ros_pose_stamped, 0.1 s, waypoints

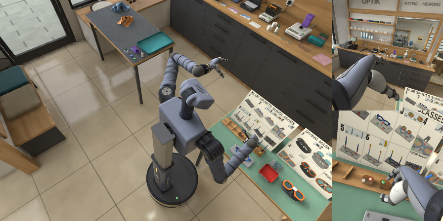R 537 -230 906, 5 30 -95, 100 -8 3, 30, tips 15 16 124, 15 78 125, 6 44 74, -10 40 66, -22 39 60. L 478 150 1403, 69 -44 -57, -70 -62 -36, 96, tips 15 12 123, 21 -106 124, 4 -106 125, -13 -107 122, -28 -104 102. Base. Camera -400 -448 2372, 32 46 -83, 83 -56 1
right_pose: {position: {x: 0.5375, y: -0.2304, z: 0.9060}, orientation: {x: -0.723, y: -0.673, z: -0.124, w: 0.094}}
right_gripper: {position: 0.0303}
right_thumb: {thumb_x: 0.0147, thumb_y: 0.0156, thumb_z: 0.1238}
right_index: {index_x: 0.0152, index_y: 0.0782, index_z: 0.1253}
right_middle: {middle_x: 0.0064, middle_y: 0.0436, middle_z: 0.0738}
right_ring: {ring_x: -0.0102, ring_y: 0.0401, ring_z: 0.0661}
right_little: {little_x: -0.0217, little_y: 0.0394, little_z: 0.0596}
left_pose: {position: {x: 0.4781, y: 0.1499, z: 1.4031}, orientation: {x: 0.772, y: -0.437, z: 0.461, w: 0.028}}
left_gripper: {position: 0.0960}
left_thumb: {thumb_x: 0.0150, thumb_y: 0.0120, thumb_z: 0.1231}
left_index: {index_x: 0.0211, index_y: -0.1056, index_z: 0.1242}
left_middle: {middle_x: 0.0040, middle_y: -0.1062, middle_z: 0.1253}
left_ring: {ring_x: -0.0126, ring_y: -0.1069, ring_z: 0.1215}
left_little: {little_x: -0.0282, little_y: -0.1044, little_z: 0.1022}
base: {forward: 0.0000, left: 0.0000, turn_left: 0.000}

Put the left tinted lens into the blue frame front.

right_pose: {position: {x: 0.5507, y: -0.2308, z: 0.9050}, orientation: {x: -0.714, y: -0.648, z: -0.201, w: 0.173}}
right_gripper: {position: 0.0299}
right_thumb: {thumb_x: 0.0148, thumb_y: 0.0155, thumb_z: 0.1238}
right_index: {index_x: 0.0144, index_y: 0.0775, index_z: 0.1253}
right_middle: {middle_x: 0.0064, middle_y: 0.0436, middle_z: 0.0739}
right_ring: {ring_x: -0.0103, ring_y: 0.0412, ring_z: 0.0655}
right_little: {little_x: -0.0210, little_y: 0.0395, little_z: 0.0589}
left_pose: {position: {x: 0.4781, y: 0.1498, z: 1.4030}, orientation: {x: 0.772, y: -0.436, z: 0.461, w: 0.028}}
